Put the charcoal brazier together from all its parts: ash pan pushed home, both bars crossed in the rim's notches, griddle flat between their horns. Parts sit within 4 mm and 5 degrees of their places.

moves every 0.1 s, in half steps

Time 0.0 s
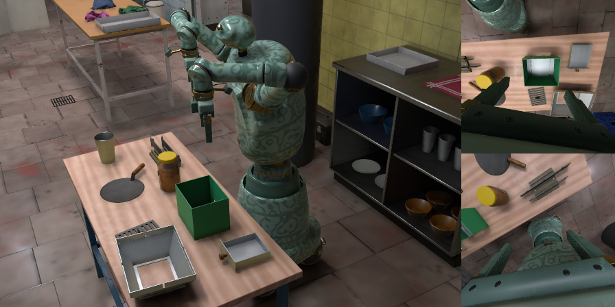C529 R454689723500600500482500598110e440637794 L471691621499600499518500402110e544642619

hold
B502500500
B506501501
R500500500 L500500500 B511503502
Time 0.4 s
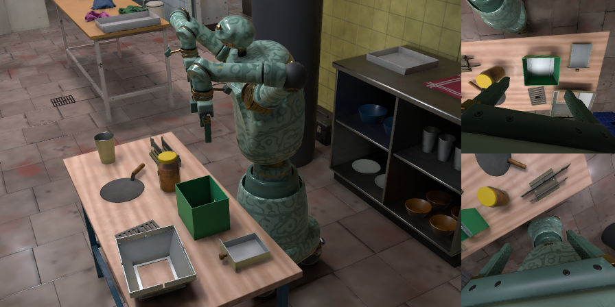C529 R453689722500600500482500598110e439637794 L470691620499600499518500402110e543642619

R498500499 B516505503
B520506504
B522506505
B523506505
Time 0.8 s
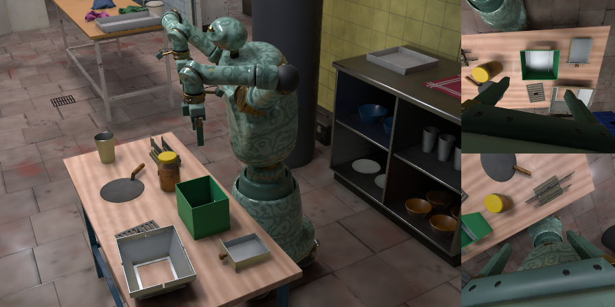C529 R445689717500600500481500598110e431637789 L463691615499600500519500402110e537642615

B523506505
B522506505
B519505504
B514504503
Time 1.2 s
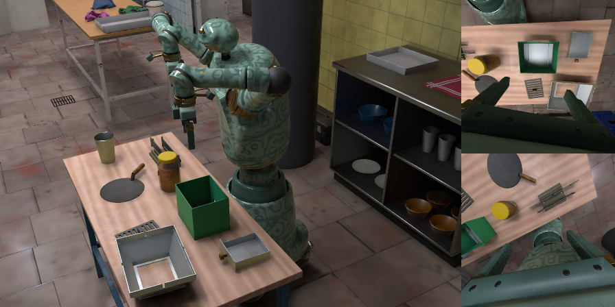C529 R437689712500600500480500598110e421637783 L456691610499600500520500402110e530642611

B509503502
hold
L502498501
hold
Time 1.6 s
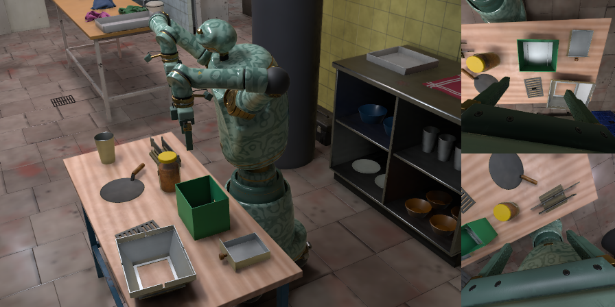C529 R436689711500600500479500598110e419637782 L455691609499600500520500402110e528642610

hold
hold
L503510495501500498500
L508520488502498496500
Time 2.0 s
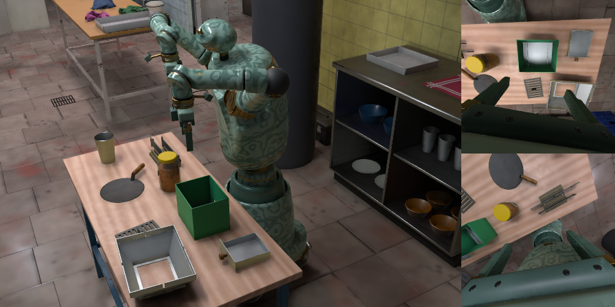C529 R436689711500600500479500598110e419637782 L456692609500600500520500402110e528642609

L514536476501496494500
L519550463501496489500
L526562448503494486500
L531568439505494482460
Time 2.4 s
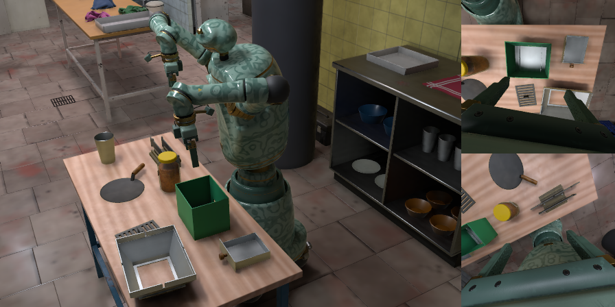C529 R436689711500600500479500598110e419637782 L460704600509600502524500403110e528647606

L533570434505494480460e488538474
L532570431505492480460
L533568429504492479472
L535568430504492479500
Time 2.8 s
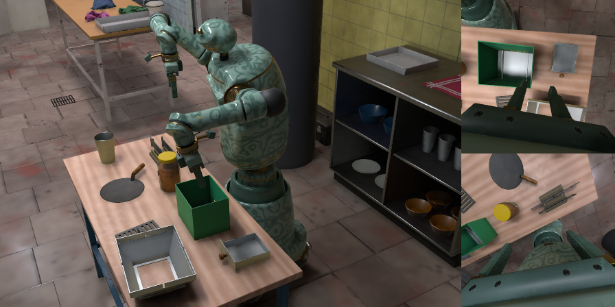C529 R436689711500600500479500598110e419637782 L467720585523597508530501405042e524655601

L534570432505492482500
L532572433505492482500
L532572433505494482500e469562473
L528574436505494482500e471578474
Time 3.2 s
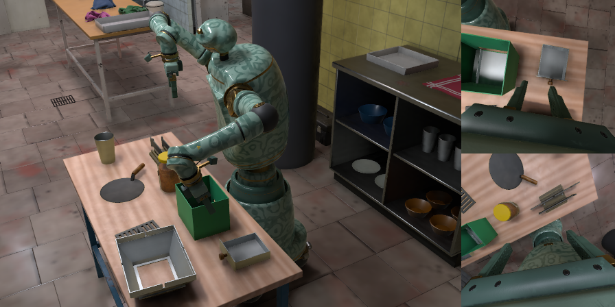C529 R436689711500600500479500598110e419637782 L474735570536592514535501406042e518665595

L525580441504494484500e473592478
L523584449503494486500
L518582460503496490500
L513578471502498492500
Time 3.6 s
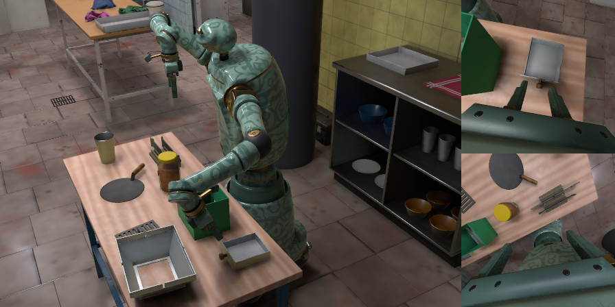C529 R436689711500600500479500598110e419637782 L479753560544588519539501408042e513687592

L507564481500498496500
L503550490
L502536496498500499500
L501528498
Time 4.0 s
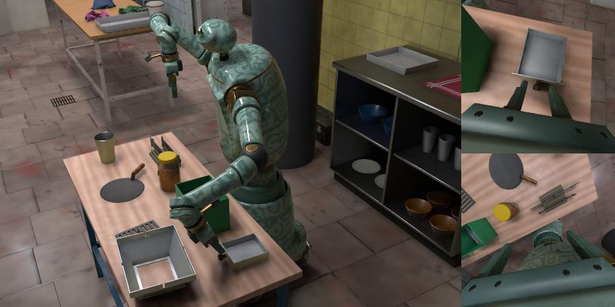C529 R436689711500600500479500598110e419637782 L480763559545587520540500408042e510700593

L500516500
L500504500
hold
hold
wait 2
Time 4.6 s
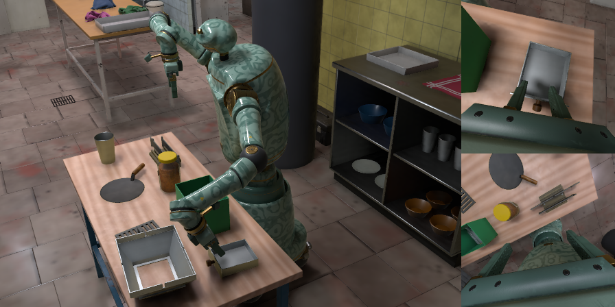C529 R436689711500600500479500598110e419637782 L480765558545587520540500408042e510701593

L500496500499506502500
L499494497497516505500
L498492495497530510500
L496490494498540513500
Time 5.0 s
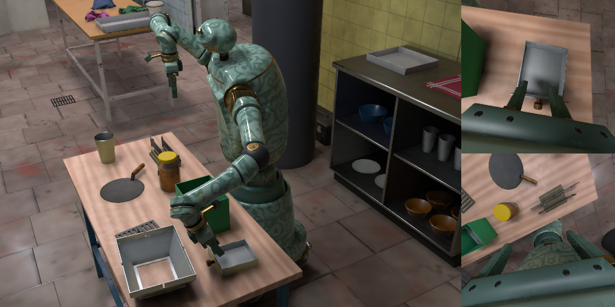C529 R436689711500600500479500598110e419637782 L480764558544589513528500404042e512697592

L493490492499550515500
L488490492500558518500
L489490490501562521500
L491492491503562521500
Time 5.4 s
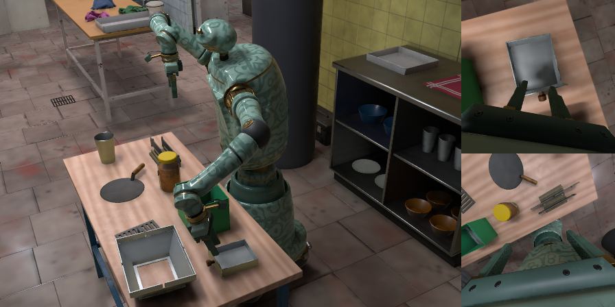C529 R435689711500600500479500598110e419637782 L478762556535594495487500401042e512676592

L490494493505562521500
L488494494508562520500
L487494495511562519500
L488494496512562517500
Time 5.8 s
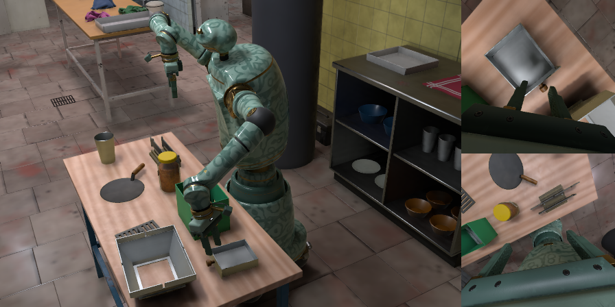C529 R436689711500600500479500598110e419637782 L475761554517598488443500418042e517668594

L490496497514562516500
L489498499515562514500
L489498499516562513500
L489498499518562509500
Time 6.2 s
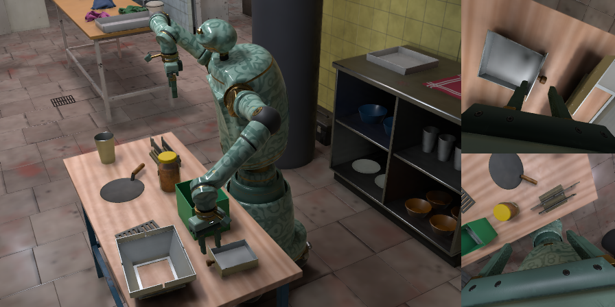C529 R436689711500600500479500598110e419637782 L473761554504600493416500446042e521669595

L491498500519562507500
L493500501518564505500
L495498502518564505500
L495498502519562503500
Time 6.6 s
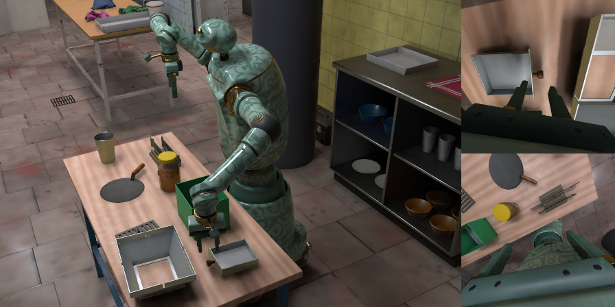C529 R436689711500600500479500598110e419637782 L471760554500600508400500496042e520675594

L496500500519562498500
L498502499518564496500
L498502499519562494500
L498500499518562491500
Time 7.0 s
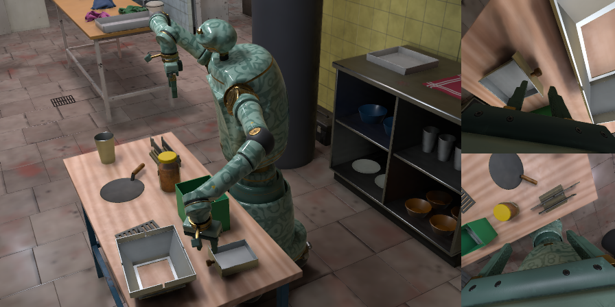C529 R436689711500600500479500598110e419637782 L471761554509597521409500542042e514687592

L502500496514562489500
L503502495513562487500
L503504495512558486500
L502504496509554487500
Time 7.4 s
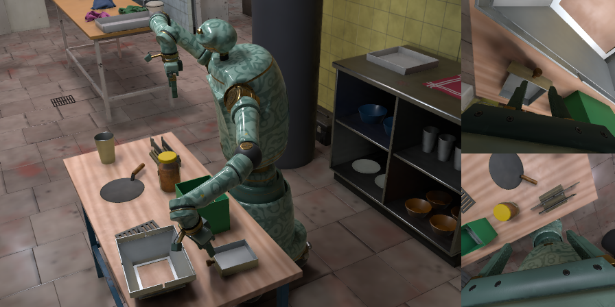C529 R436689711500600500479500598110e419637782 L471762553528593524436500577042e504699592

L502504496506546488500
L503506495504536488500
L502510496502524492500
L501512498502514496500
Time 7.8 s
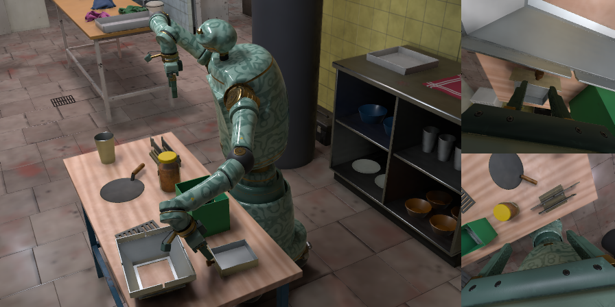C529 R436689711500600500479500598110e419637782 L471763552540590518459500591042e499703593

L501508498501508498500
L500502500
hold
hold
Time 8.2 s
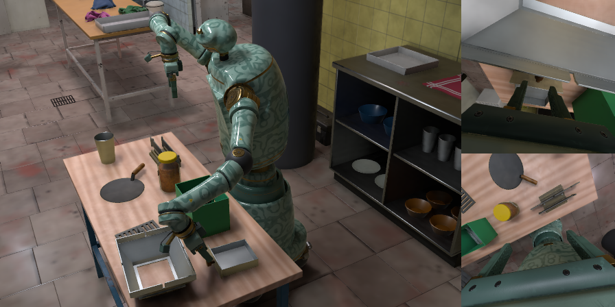C529 R436689711500600500479500598110e419637782 L471764552542589517464500593042e498704593

hold
hold
L502508501
L504520502
L504534502
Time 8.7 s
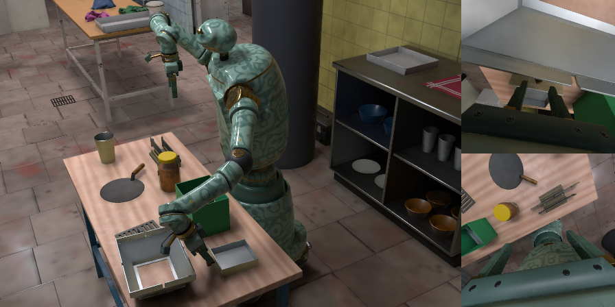C529 R436689711500600500479500598110e419637782 L471767552542589517463500593042e498705594

L504540502
L505542503500498500500
L507536504
L511524505
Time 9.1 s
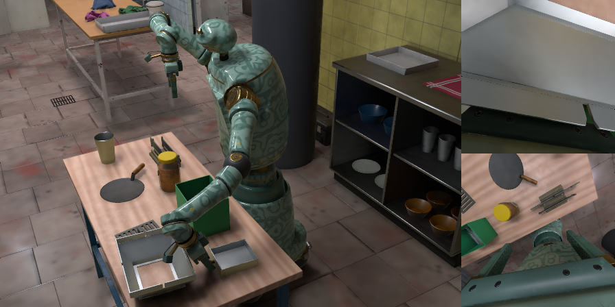C529 R435689711500600500479500598110e419637782 L472775552542589517462500593042e497709595

L512510506
L509500505
hold
L502498501
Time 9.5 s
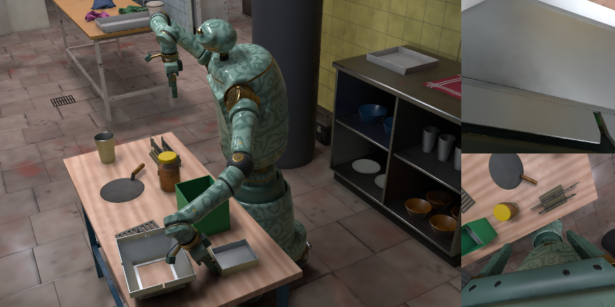C529 R436689711500600500479500598110e419637782 L474777553542589517463500593042e499708594

L502498501500500500460
L502498501500500500460
L500498500500500500476
hold
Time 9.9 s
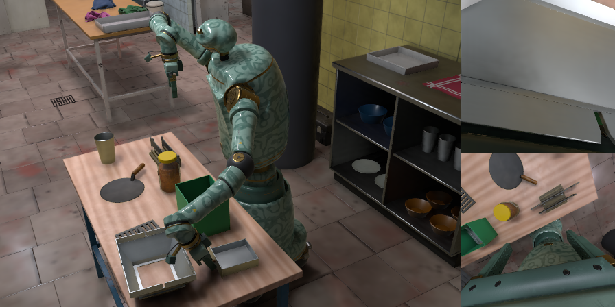C529 R436689711500600500479500598110e419637782 L474777553542589517463500593019e499708594

hold
L503492499
L503482499
L502464501
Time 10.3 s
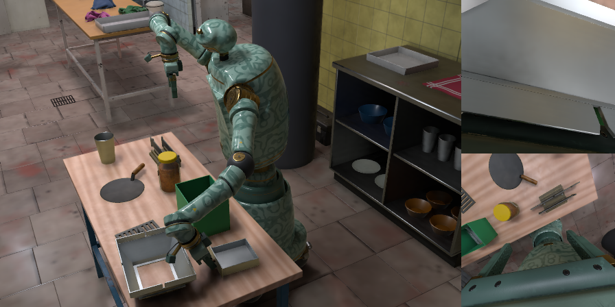C529 R436689711500600500479500598110e419637782 L474775553542589517463500593019e500707594

L501454503
L502450501
L502456501
L500466500
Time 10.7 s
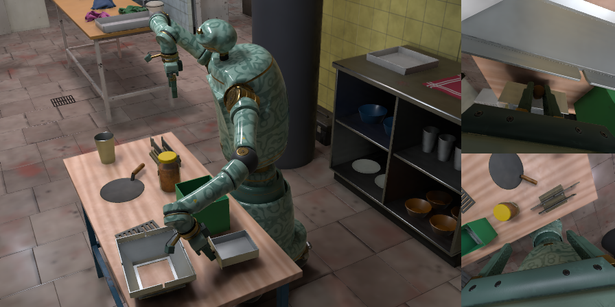C529 R436689711500600500479500598110e419637782 L474766553542589517463500593019e503702593

L500476500
L502486501
hold
hold
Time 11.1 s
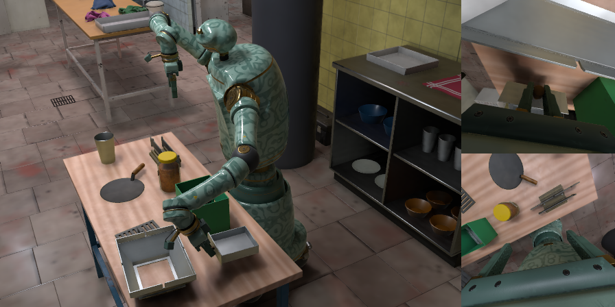C529 R436689711500600500479500598110e419637782 L474763553542589517463500593019e503701592

hold
B500500502
B499499508
B497498517
B495497527
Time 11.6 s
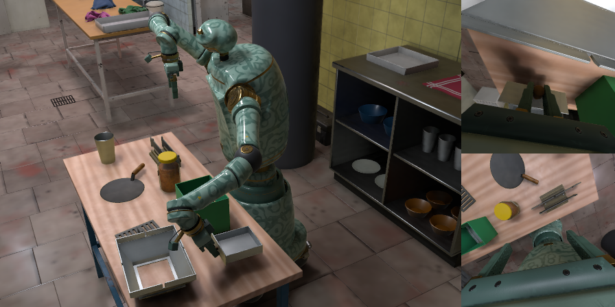C529 R436689709500600500477500597110e418637780 L479763552542589518460500592019e507701593

B494496535
L502498501501500498500 B493496543
B492495551
B491494559
